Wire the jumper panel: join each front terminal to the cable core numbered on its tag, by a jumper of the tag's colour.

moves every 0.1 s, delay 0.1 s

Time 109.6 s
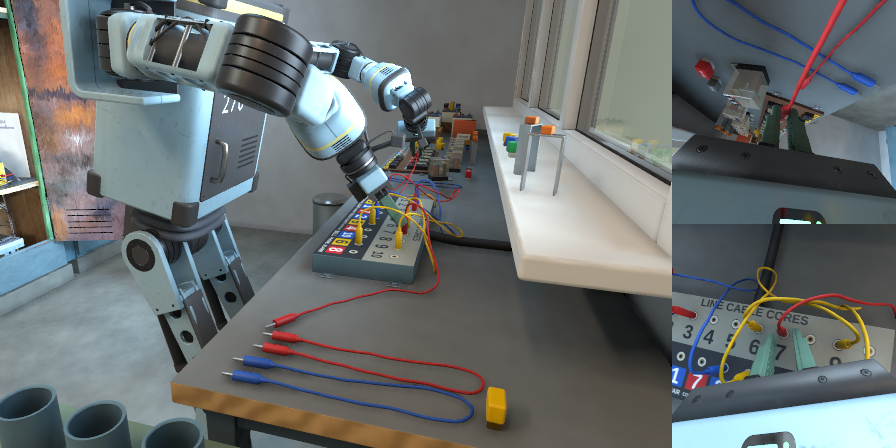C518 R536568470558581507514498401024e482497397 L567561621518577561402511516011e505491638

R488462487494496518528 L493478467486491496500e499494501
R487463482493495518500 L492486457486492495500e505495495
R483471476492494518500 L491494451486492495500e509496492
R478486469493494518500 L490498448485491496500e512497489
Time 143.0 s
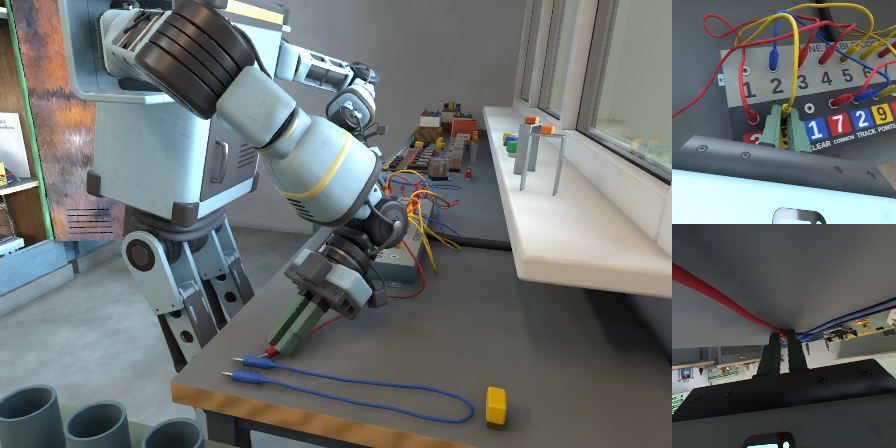C518 R486584378443564448567500426011e465497383 L532574525550576458438497421011e519509621

R502478504503501495500
R504468506504503492500 L499499501
R506459509505505488500 L497496502502500502500e502492499
R506455511507505485500 L496492504504500504500e504486499
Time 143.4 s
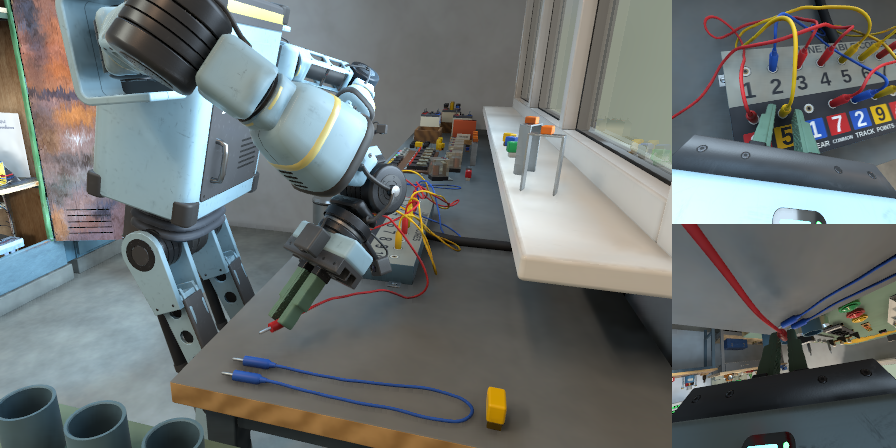C518 R487573380448571453565497424011e460491380 L532573525550576458438497421024e519509621

R508454513508505484500 L494484506506501507500
R508459515507506485500 L492478509509502509500
R513467522507506485500 L495471510512505509500
R518478530508505484500e492489499 L500468511514507508500
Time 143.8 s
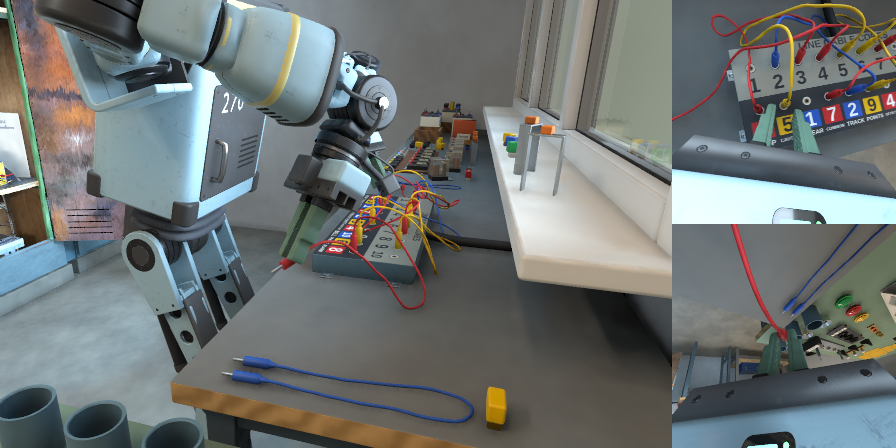C518 R491554386464587465557491418011e446482374 L530565528541585466436500423024e520501621

R523488537508505484500 L502466511515509507500
R526494542507505484500 L503467512515509506528
R526498543507506484500 L505475517515509506500e499472498
R527498544508506483500 L507484522515509506500e497478501
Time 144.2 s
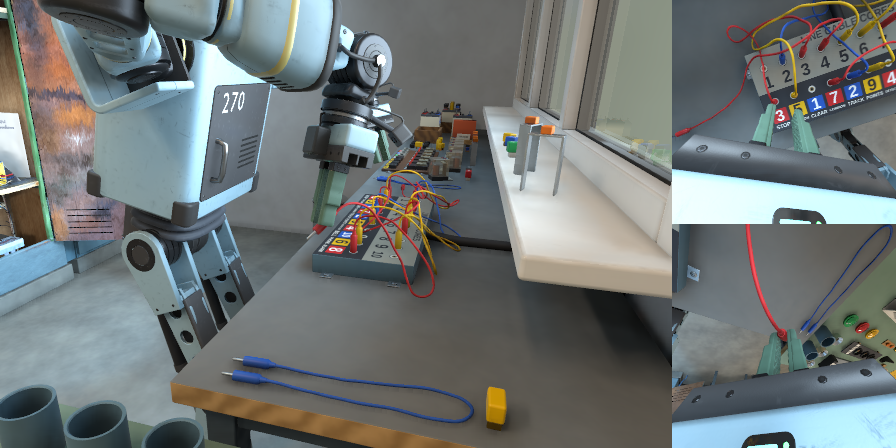C518 R501549403484596478548488413011e446479374 L531551534529594481427509433031e521486620

R527497545508505483500 L510493529515509506500
R527497544508505483500e513497506 L511501534516510506500
R527497544508505483500e515498507 L512504535515510506500
R527497544508505483500e517500508 L512505535515509506500
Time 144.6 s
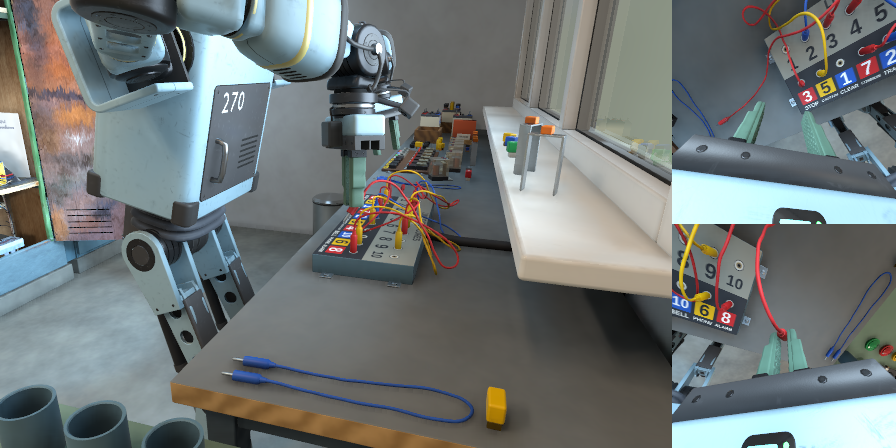C518 R513547422507599490537488408011e452478377 L535549547519598500417517447052e519480622

R527498544508505483500e518501508 L512506536516509506500
R528496543508505482500e519501510 L513503535516510505500
R527497544508505483500e522503512 L513504536515510506500
R526499542508506483500e523506513 L512504536515509506500
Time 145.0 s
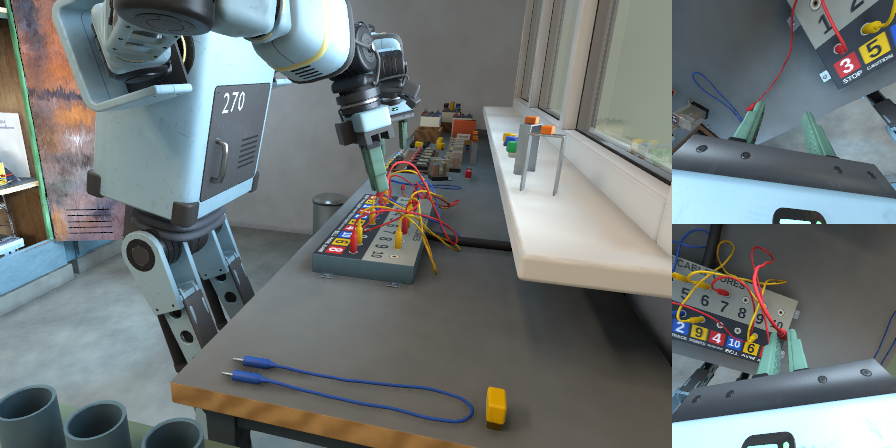C518 R524545441532595500527491404011e460478381 L541551562512597521409519464052e517479624

R524507537508506483500 L512504536515509505500
R520517531508505483500 L513504535515509505500
R514529522507504484500 L512506534516509505500
R509538514506504486500 L511509532516510506500e504500494
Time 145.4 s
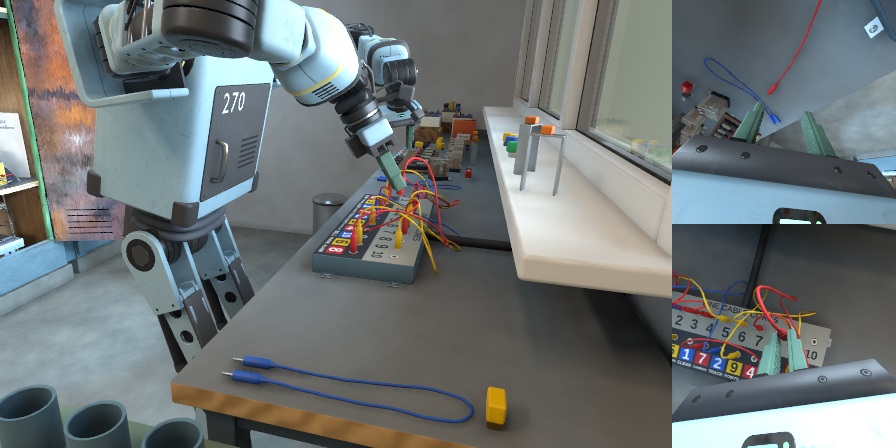C518 R534550457554584507518497402011e470483386 L546553578508591540403517481052e516480626

R505538507504503490500 L510515527515510506500
R502532503502502495500 L509521522515509505500
R500523501501501498500 L506529519515509505500
R500514499 L506531517515509505500
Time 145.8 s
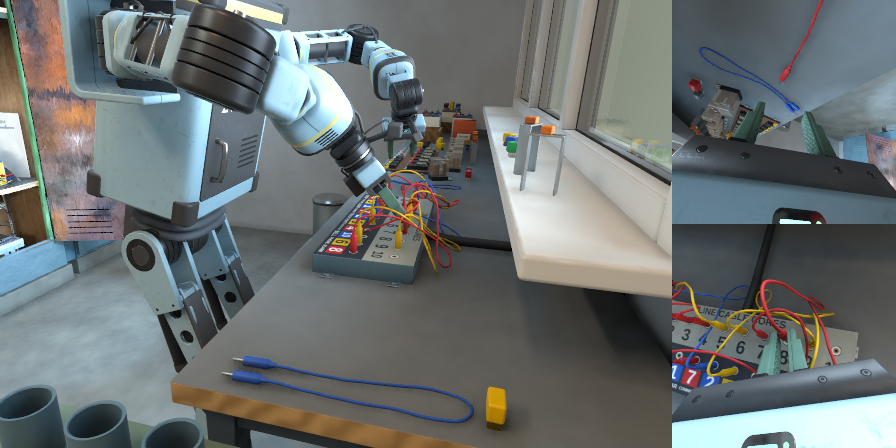C518 R535565460563577509514500401011e472498388 L550561589508580559401511499052e519482622

L506530516515509505500
R500502499 L505528514514509505500
L504522511510507504500e510510482
L503514507506504502500e506506489
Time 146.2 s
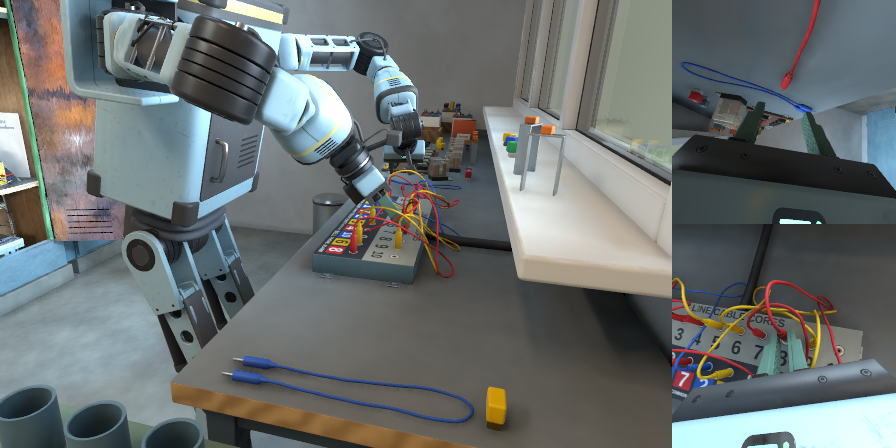C518 R536567460564577509514500401011e471500388 L552574595511567573401502513052e525489614

L501506503
L500502501501501500500
hold
hold
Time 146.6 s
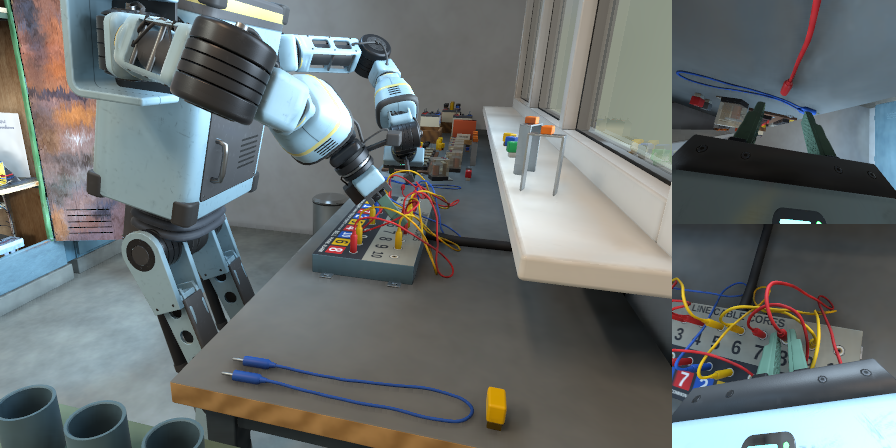C518 R536567460564577509514500401011e472500388 L553576597512564576401500516052e526490611

R500502500
R500503501e502499502
R500505501e502500502
R500506500e501502501
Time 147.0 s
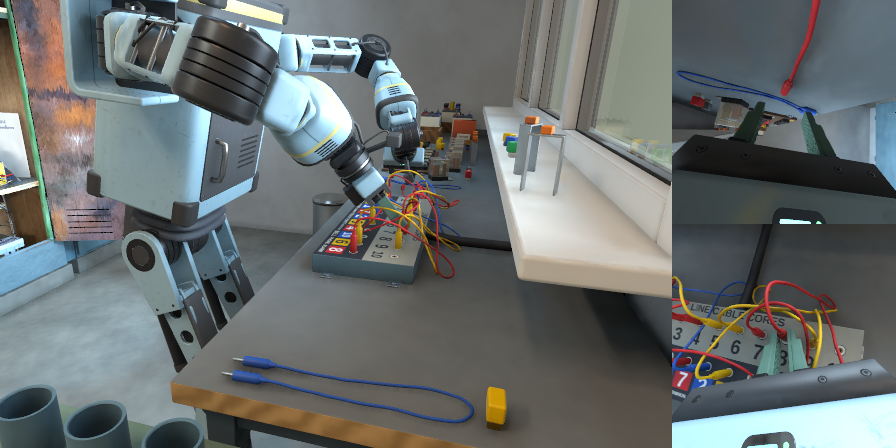C518 R536568460564577509514500401011e472500388 L553576596512564576401500516052e526490611

R499508500
R500507500
R501505500
hold
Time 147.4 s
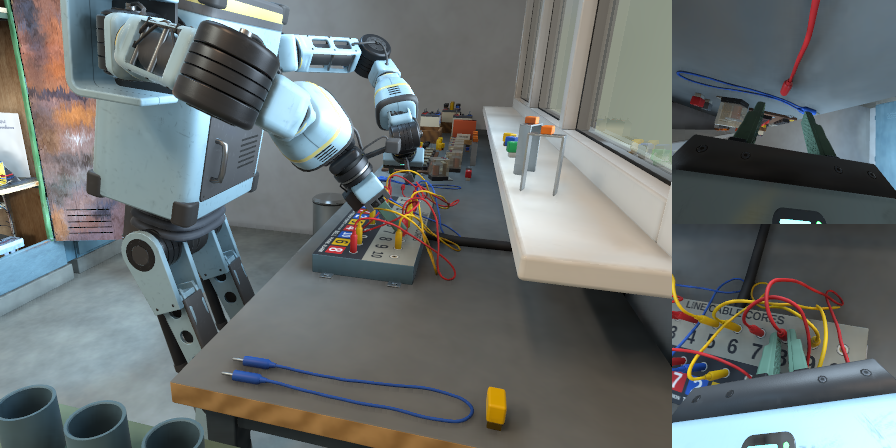C518 R535570460564577509514500401011e472502389 L553576596512564576401500516052e526490611

hold
hold
R500507500500500501500 L501503500500500500467
R500512500 L502506500500501500500e499508502
R500514500500500502500 L502510500500502500500e499512502
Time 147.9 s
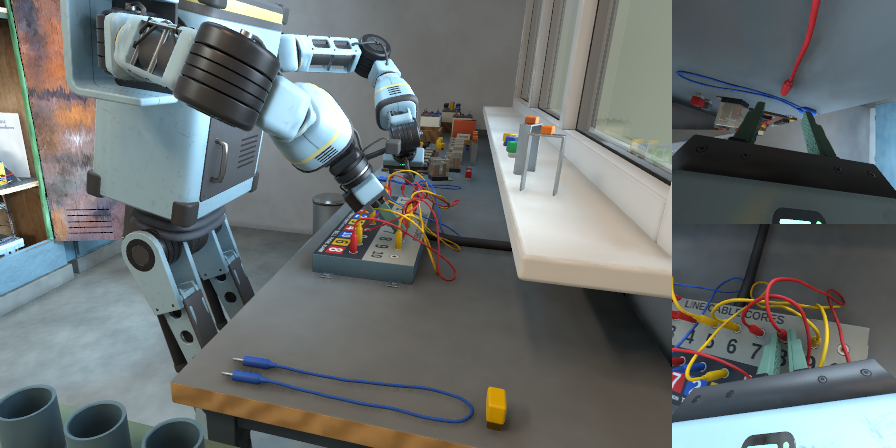C518 R535571460563577509514500401011e472502389 L553577597512564576401500516052e526490611

R500515500 L503513501500502500500e499512501
R500513500 L503514500
R500511499 L503513500500501500500
R500506499500500502500 L502511499
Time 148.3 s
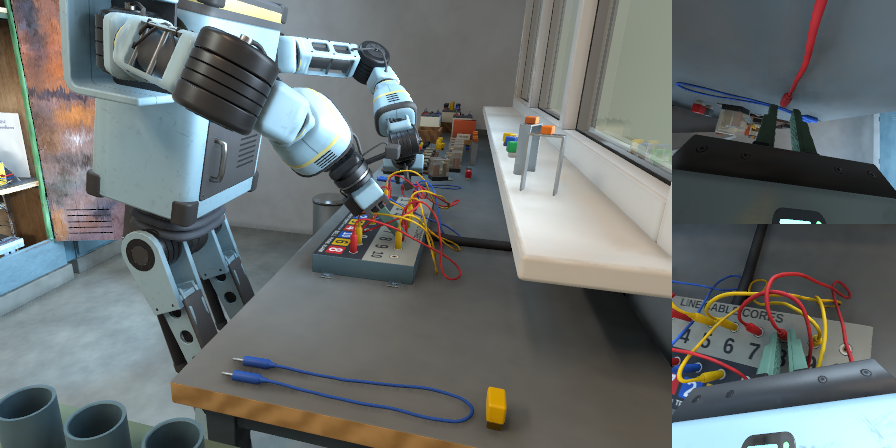C518 R535573460564576509514500401011e472503389 L553581597514564575402500518019e526495611

R500501500500500501500 L502507500
R500499500 L501503500
R500499500500500500500 L501502500499500500482
hold
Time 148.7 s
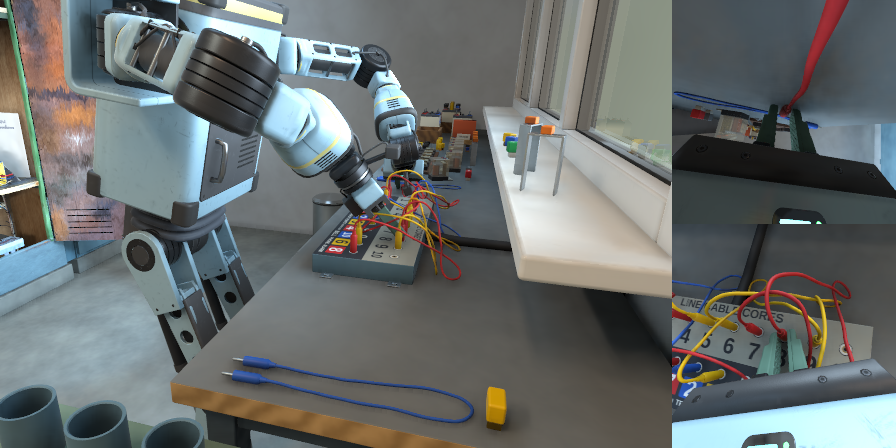C518 R535573460564577509514500401011e472504389 L554584597514564576402500519018e527497610

hold
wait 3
R500499500500500500513 L499498500
L499491499498499500500
L499477496495497499500
